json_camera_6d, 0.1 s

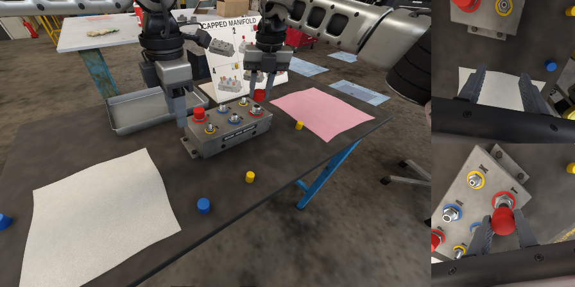R 128 -149 492, 0 71 70, 100 6 -6, 32. L -85 -64 367, 0 71 70, 50 61 -62, 50. Base. Head 0 45. Camera 382, 0 -71 -71
{"right": {"position": [0.128, -0.149, 0.492], "rotation": [0.085, -0.702, 0.707, 0.996, 0.061, -0.059], "gripper": 0.032}, "left": {"position": [-0.085, -0.064, 0.367], "rotation": [0.867, -0.351, 0.354, 0.498, 0.609, -0.617], "gripper": 0.050}, "base": [0.000, 0.000, 0.000], "head": [0.000, 0.784]}

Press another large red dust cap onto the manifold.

{"right": {"position": [0.129, -0.142, 0.500], "rotation": [0.085, -0.701, 0.708, 0.996, 0.061, -0.060], "gripper": 0.023}, "left": {"position": [-0.085, -0.064, 0.368], "rotation": [0.867, -0.351, 0.354, 0.499, 0.608, -0.617], "gripper": 0.050}, "base": [0.000, 0.000, 0.000], "head": [0.000, 0.784]}
